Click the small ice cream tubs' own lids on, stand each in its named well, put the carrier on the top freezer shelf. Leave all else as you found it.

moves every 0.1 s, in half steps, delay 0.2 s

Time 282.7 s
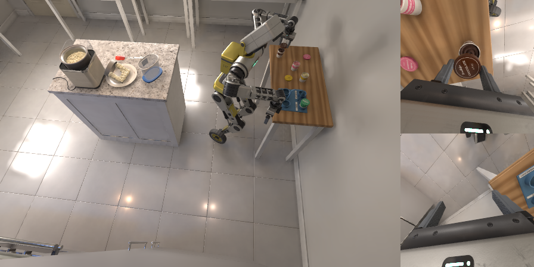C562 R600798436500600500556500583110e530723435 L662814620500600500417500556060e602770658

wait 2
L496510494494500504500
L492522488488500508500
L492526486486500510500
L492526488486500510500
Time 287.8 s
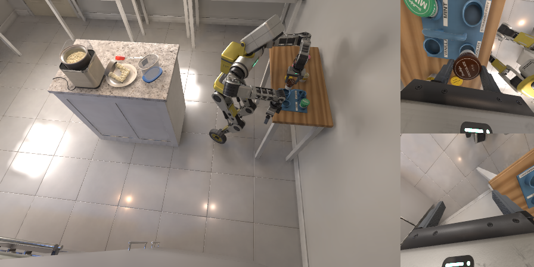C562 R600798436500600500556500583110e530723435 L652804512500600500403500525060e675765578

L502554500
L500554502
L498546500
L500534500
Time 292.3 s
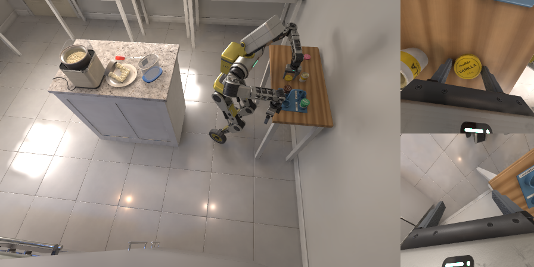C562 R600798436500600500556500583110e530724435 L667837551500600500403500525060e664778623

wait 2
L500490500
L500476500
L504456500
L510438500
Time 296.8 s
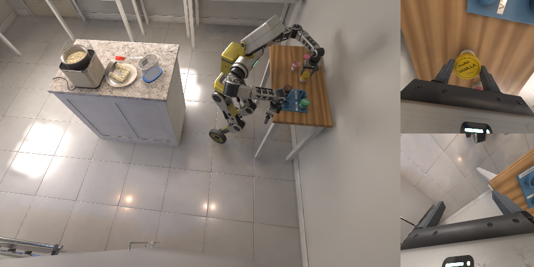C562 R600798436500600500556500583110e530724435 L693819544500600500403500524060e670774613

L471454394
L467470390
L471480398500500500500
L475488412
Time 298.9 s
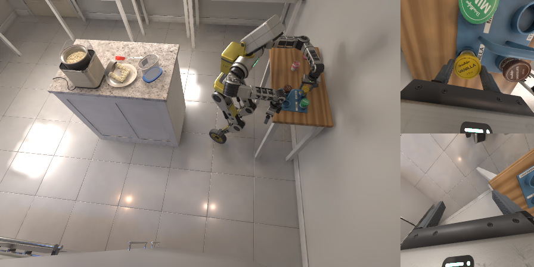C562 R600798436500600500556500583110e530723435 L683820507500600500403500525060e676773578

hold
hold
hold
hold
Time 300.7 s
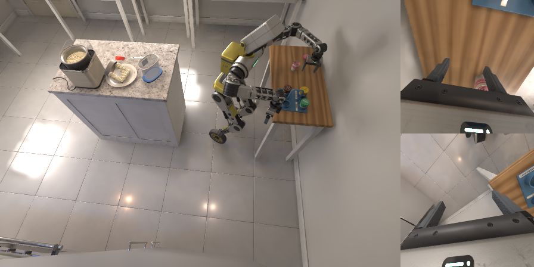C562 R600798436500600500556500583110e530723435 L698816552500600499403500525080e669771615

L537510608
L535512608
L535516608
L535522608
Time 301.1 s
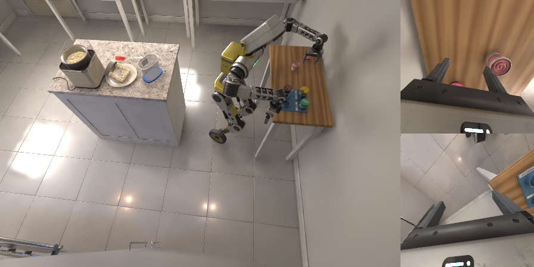C562 R600798436500600500556500583110e530723435 L706818576500600499403500525080e660771629

L535526604502500500500
L533522592
L531514578
L522508556
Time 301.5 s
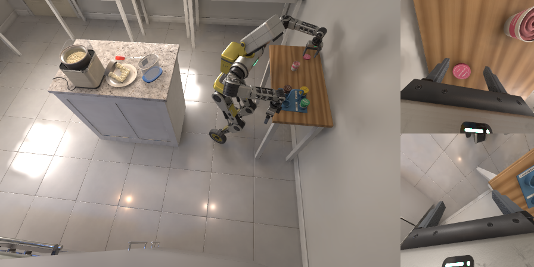C562 R600798436500600500556500583110e530723435 L713822599500600500403500525080e653771637

L514504532
L506500514
hold
L500500500
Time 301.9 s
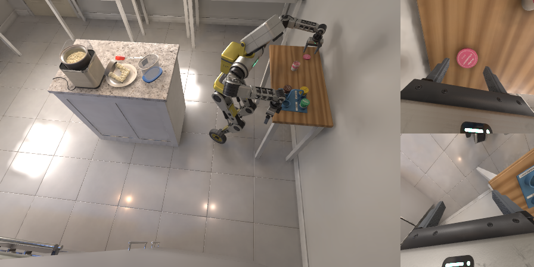C562 R600798436500600500556500583110e530723435 L718824610500600500403500525080e652771639

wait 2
L500512500
L500526498
L498542498
L498552500
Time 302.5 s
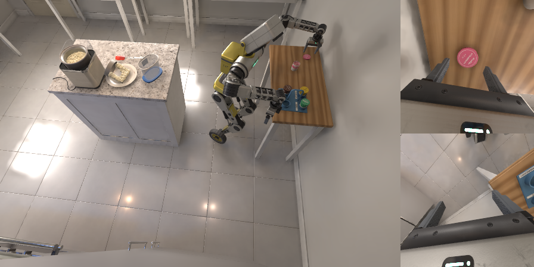C562 R600798436500600500556500583110e530723435 L718825610500600500403500525080e652772639

L500544500
L500530500
L500518500
L500512500
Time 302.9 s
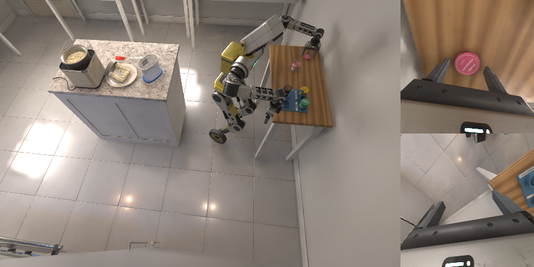C562 R600798436500600500556500583110e530723435 L718834609500600500403500525080e652773639

hold
hold
L500500500500500500466
hold
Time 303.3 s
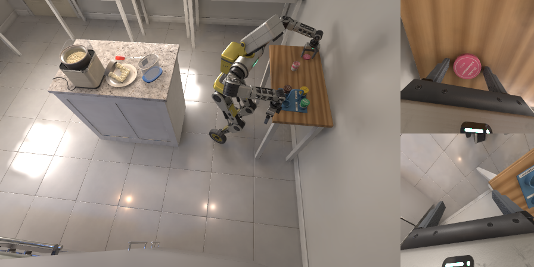C562 R600798436500600500556500583110e530723435 L718838610500600500403500525080e652773638

hold
hold
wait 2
L500486500
L498470498
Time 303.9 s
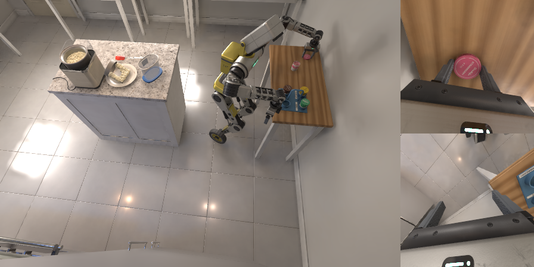C562 R600798436500600500556500583110e530723435 L718837609500600500403500525060e652773638

L482450486
L464436472
L442436454
L426444436
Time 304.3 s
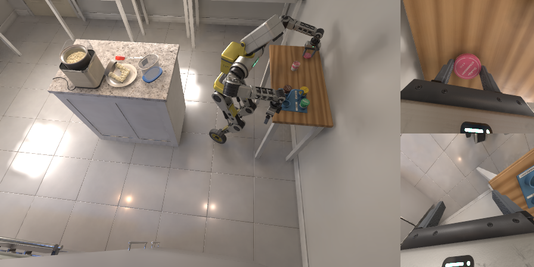C562 R600798436500600500556500583110e530723435 L716831608500600500403500525060e651772640

L416454429
L414462425
L420470429
L432480438
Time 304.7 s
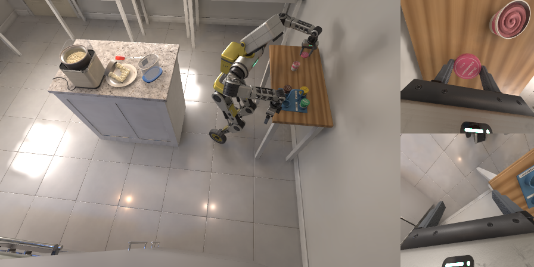C562 R600798436500600500556500583110e530723435 L701819596501600501403501525060e647770643

L450488456
L468494474
L484498488
L496500496
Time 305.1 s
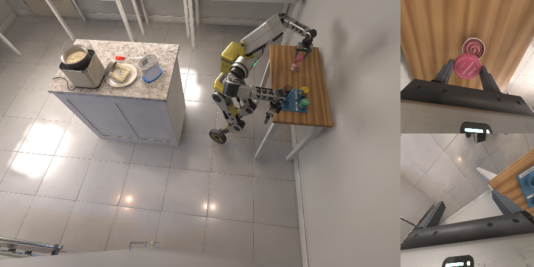C562 R600798436500600500556500583110e530723435 L686814583501600501403500525060e647770643

hold
hold
L500500500
hold
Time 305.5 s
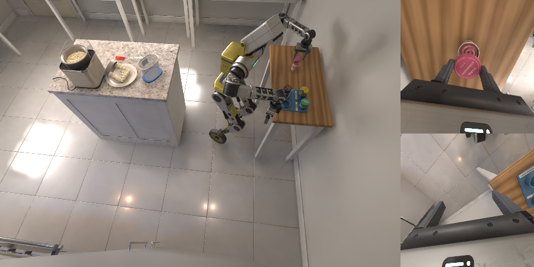C562 R600798436500600500556500583110e530723435 L684814581500600500403500525060e648770642

hold
L500510492492500502500
L498522486486500504500
L496528484482500504500
L496526484482500504500
L498520490
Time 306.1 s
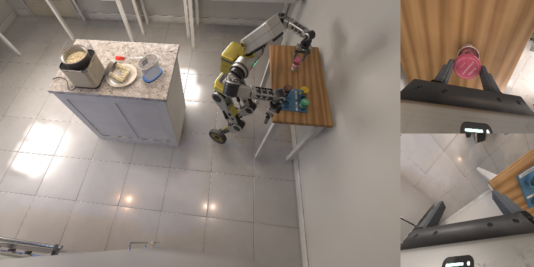C562 R600798436500600500556500583110e530723435 L684817579498600494403500525060e647770643

L498512494496500502500
L498508494
L498508494
L500508494504500498500
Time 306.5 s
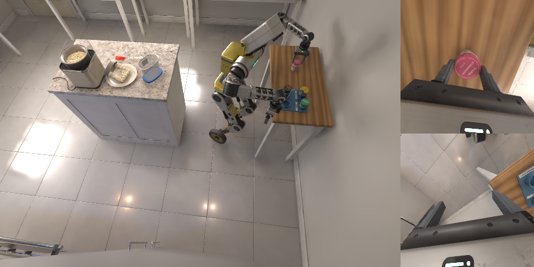C562 R600798436500600500556500583110e530723435 L683820578496599487403500525060e645770644

L500506496510500496500
L500508498518500496500
L500510500520500496500
L500514500514500496500
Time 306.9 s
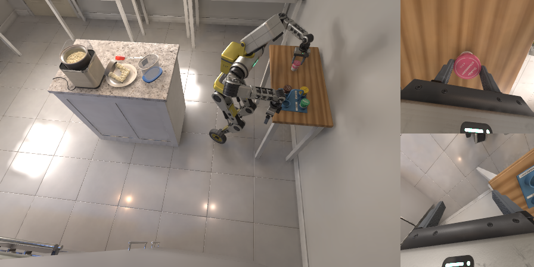C562 R600798436500600500556500583110e530723435 L683822576498600492403500525060e647770643

L498520502
L500526502
L500530502
L500530502
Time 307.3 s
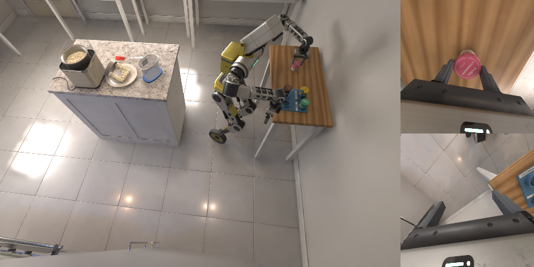C562 R600798436500600500556500583110e530723435 L683823576501600500403501525060e650771640

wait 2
L500518502
L500502502
L496470498
L490436488
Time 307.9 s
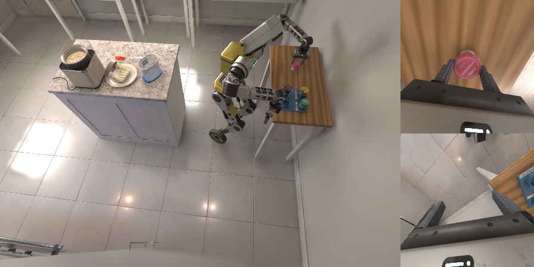C562 R599798436500600500556500583110e530723435 L683823576501600500403501524060e650771640

L474416466
L458418444
L448430426
Re502500500 L443444418e558488430
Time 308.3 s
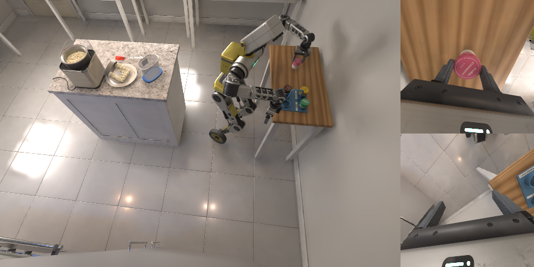C562 R600798436500600500556500583110e530723435 L680812573500600500403500525060e653771638

L441456412e557484418
L441462408e551470414
L441468404e543452406
L443472402e533442406
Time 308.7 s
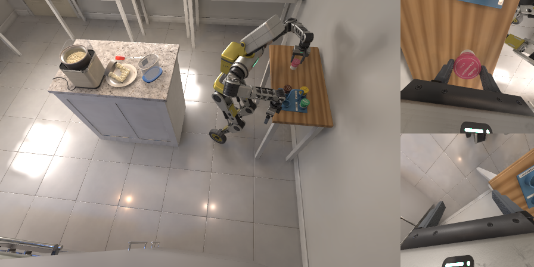C562 R600798436500600500556500583110e530723435 L668799556500600500403500525060e665769623

L445480402e525448400
L447486400e517458392
L449490396e509468386
L451494394
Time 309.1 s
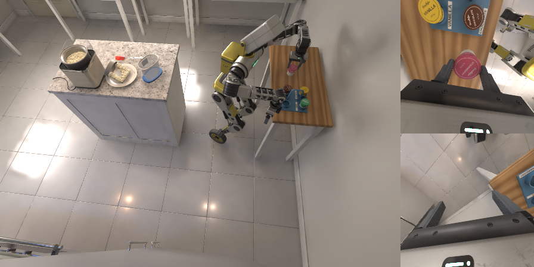C562 R600798436500600500556500583110e530723435 L656793535500600501403500525060e673758602

L457500392
L465508392
L477520392
L491532396
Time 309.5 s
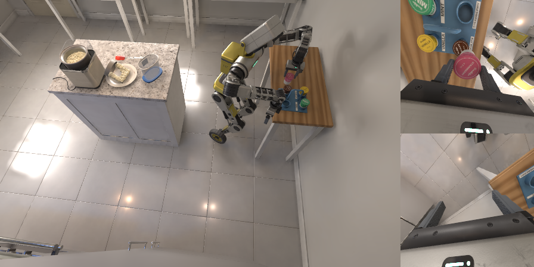C562 R600798436500600500556500583110e530723435 L645792512500600501403500525060e673752576

L511542414
L528546438
L530538462
L524526480
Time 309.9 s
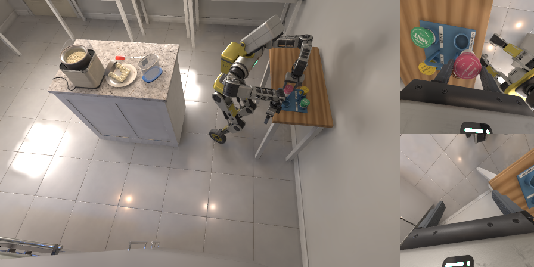C562 R600798436500600500556500583110e530723435 L643798490500600501403500524060e668754556

L514512492
hold
hold
hold
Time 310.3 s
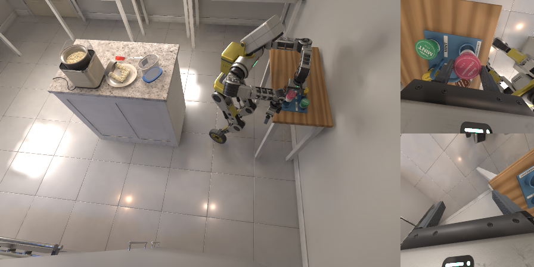C562 R600798436500600500556500583110e530723435 L648804484500600500403500524060e668758553

hold
L500512502
L500526502
L500542502
L500554502
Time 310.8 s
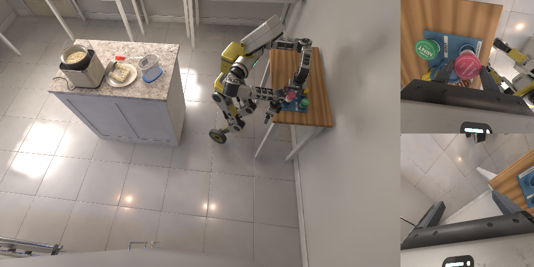C562 R600798436500600500556500583110e530723435 L648806484500600500403500525060e668758553

L500552500
L500544500
L498534500
L500526500
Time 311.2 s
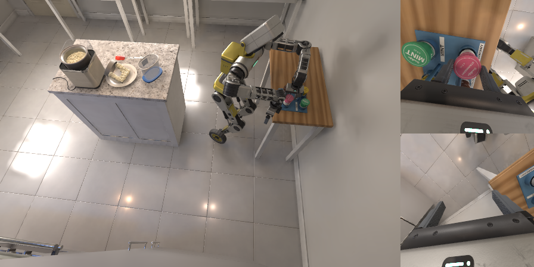C562 R600798436500600500556500583110e530723435 L648817484500600500403500525060e669763553

L500516500
L500510500500500500515
hold
hold
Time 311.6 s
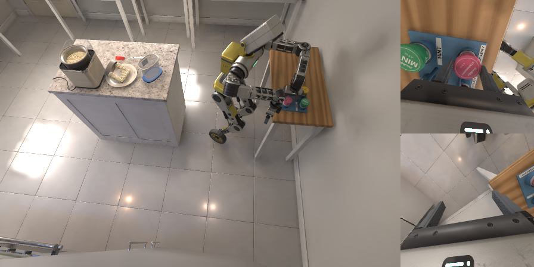C562 R600798436500600500556500583110e530723435 L648822485500600500403500525060e669767553

hold
L500500500
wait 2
R492502492498498498500 L500488500
R480506480494494496500 L500474502
R458510462486490494500 L502448502
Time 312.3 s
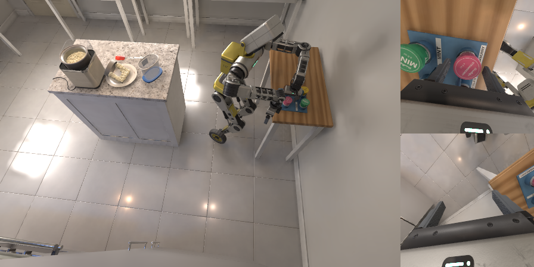C562 R600798436500600500556500583110e530723435 L648822485500600500403500525075e669767553

R442516446482484494500 L506430506
R434522444480480494500 L514424516
R430528448480476494500 L520426526
R434532456482472494500e404602493 L524436532500500500505
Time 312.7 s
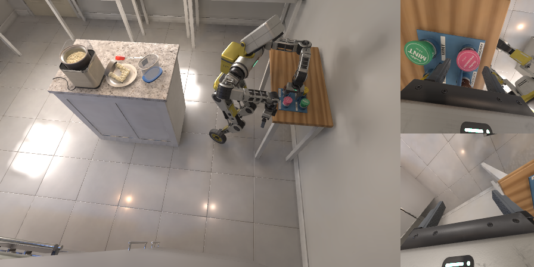C562 R593799430504600493551504586110e519729434 L648814485500600500403500525075e669762554

R448538468484470496500e426582502 L530456538
R460542478486468500500e448530520 L534474542
R462540482486468500500 L536480546
R472546486484458500500 L542480556
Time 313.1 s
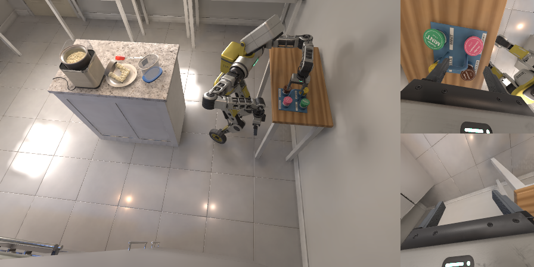C562 R579806419512598481534514593110e500747433 L653799491500600499403501524080e671755561

R492560494482444502500 L554484572
R524562508478434506500 L567492586e511500588
R556550522476430506500 L569496592
R574532530476434506500 L563498586
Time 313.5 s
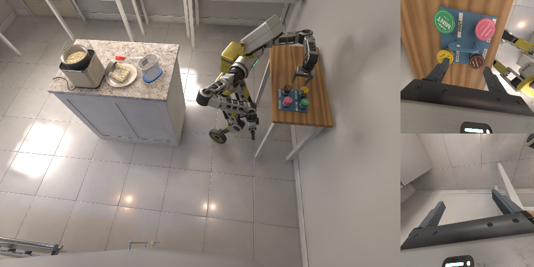C562 R573818415520594474499527596110e494745439 L663794505500600499403501524080e674755574

R580514533476444504500 L554500574
R578504533478452502493e548668464 L550500568
R586496539474450502500e576662474 L554502574
R600488551466446504460e614642479 L561504584
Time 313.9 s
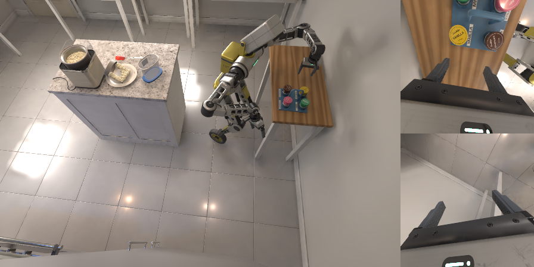C562 R588825422530590470454542578110e500766428 L677794523500600499403500524080e674757593

R608478563458444504460e636614487 L561508584
R604472569454446502472e638582499 L552506574
R598470571450448500500e630552505 L538506554
R592468573446448498500 L524504534
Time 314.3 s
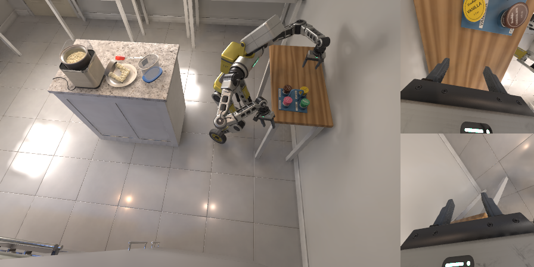C562 R608823432541583462428555542063e522797424 L690794540500600499403500525080e671760607

R586466575444450496500 L512502518
R581466577444452494500 L504500506
R577464577442454492500
R571464580442454490500
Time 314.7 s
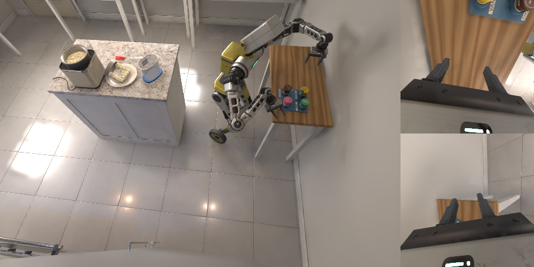C562 R629816448559565452422561488045e549805426 L695795549500600500403500525080e669761613

R567462582442454488500
R565460586442456488500
R561456590440456486500
R557456594440456484500
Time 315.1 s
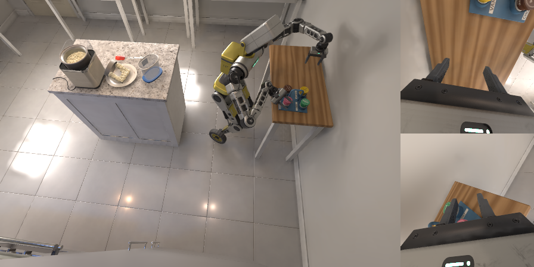C562 R645808466579538453439549437045e567803430 L696795549500600500403500524080e669761613

R551458590446460484500
R547462584452464484500
R534470564464472488500
R520482540476482494500
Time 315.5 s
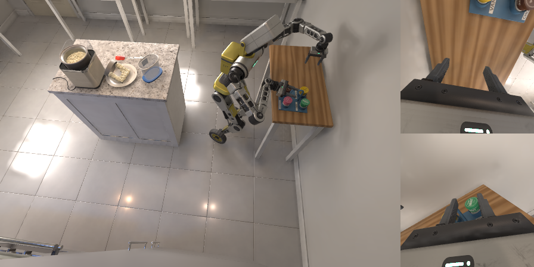C562 R657798486595511469468518407045e580797435 L696795549500600500403500524080e669761613

R510490520488490496500
hold
hold
hold
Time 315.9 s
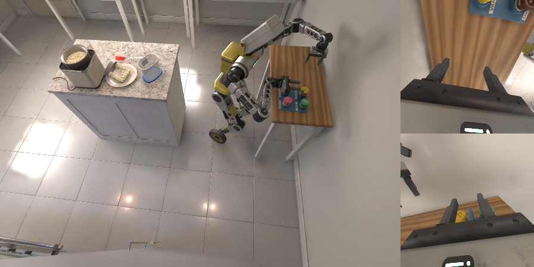C562 R662794495598500482482500402045e585792437 L696795549500600500403500524080e669761613

R500500500
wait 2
R502512498
R504524498e498504500
R506540498
R508550498
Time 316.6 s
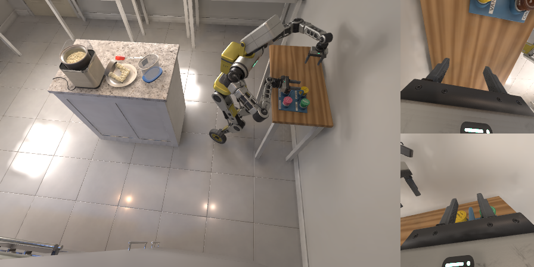C562 R663795496599500483483500401045e584793437 L696795549500600500403500524080e669761613

R508546498
R504532498
R502522500
R500516500
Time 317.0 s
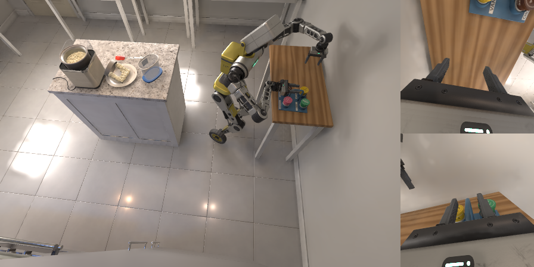C562 R664804495599500483483500401045e583797438 L696795549500600500403500524080e669761613

R500510500
hold
hold
R500500500500500500460
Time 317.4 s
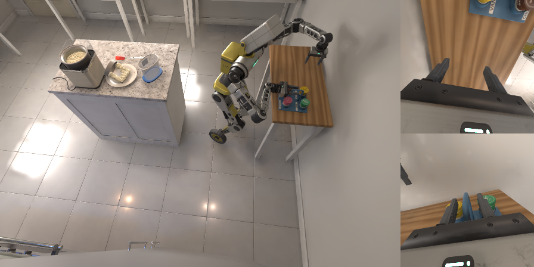C562 R665808495599500483483500401045e583799438 L696795549500600500403500524080e669761613

R500498500500500500460
R500500500500500500475
hold
hold
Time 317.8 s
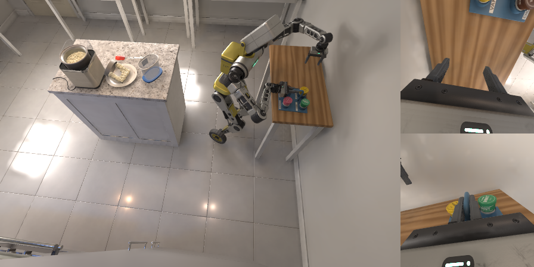C562 R665808495599500483483500401011e583799438 L696795549500600500403500524080e669761613

hold
R500488500 L496496490494494498500
R500476498 L488490478488486496500
R496460494500502500500 L478480462476474492500
R490452486500506496500 L468470446464464488500
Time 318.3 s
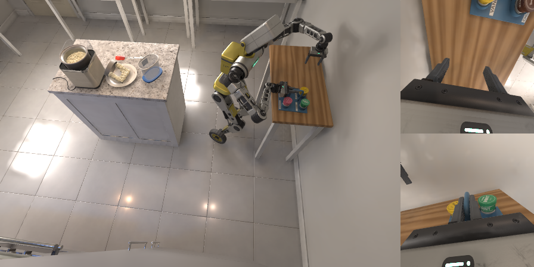C562 R665807495599501483483500401012e583798438 L695795547501600497402502521080e669761613

R476462460498518496500 L462462430454456488500
R464478434498530496500e484498486 L461456420448452490500
R455492416500536498500e478502486 L461454414442454494500
R453496412500538496500e474506484 L463452412438458494493
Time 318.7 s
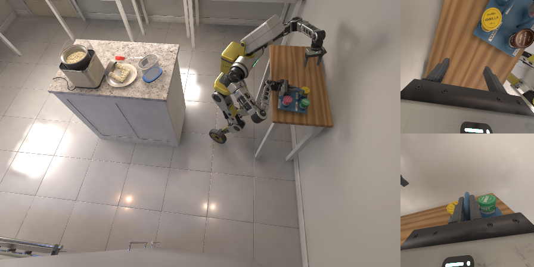C562 R661800489596501474474499404012e582795436 L688788534514595471401512491080e668761616

R451498412500540496500e472508484 L469456420440466494500e496500506
R449498414500536498500e466506482 L476462432446476494488
R441498422500530498500e458500476 L486472454460484494500
R436498428500524498500e450498474 L492484474474492496500
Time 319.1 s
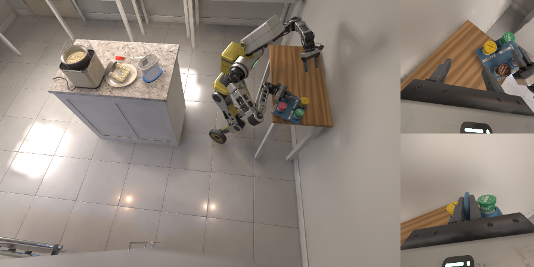C562 R651800470585501447447500415012e577796433 L681778516531573439409505459061e667761618

R436494442500516498500e436510474 L496492488488496498500
R438492454498510496500e430512476
R454492470 L500500500500500500500
R472494482 L500500502
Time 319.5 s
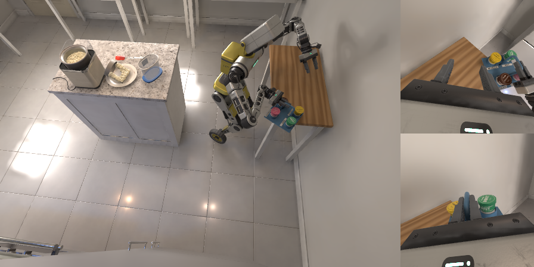C562 R637800456576502435435500424012e565797427 L679775511537562430412500453060e667762618

R488494494
hold
hold
hold
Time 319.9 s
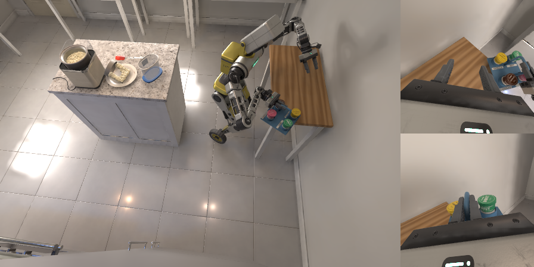C562 R631799452575501434434500425012e557797424 L679775511536562430411500454060e667762618

B500500501
B499500505
B499500510
B499500515
B498500520
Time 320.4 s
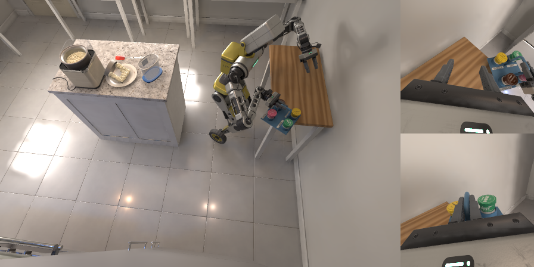C562 R632799453576500435435500424012e558797425 L680775512537562431412500453060e667762618

L500500502 B497500526
R498496502498500498500 B497500531
B497500535
B497500540
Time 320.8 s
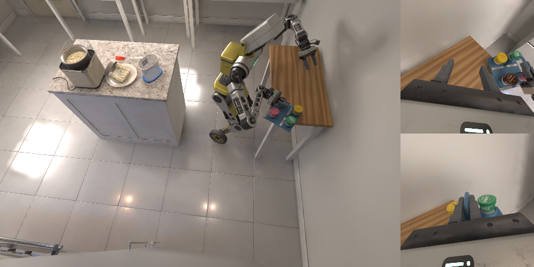C562 R637799459580500440440500420012e564797425 L681775521542562433415500447060e661762625

B496500545
R500496502 L500500502 B495500549
B495499553
L498500502 B495499557
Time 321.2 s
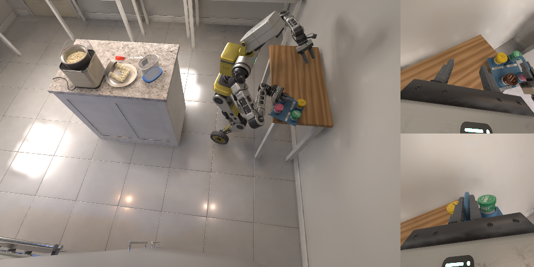C562 R645799468586500449449500414012e577797427 L682775535549562438422500438060e650762638

R500496500 B495500561
B494500564
R500496502 B494500568
B493499571
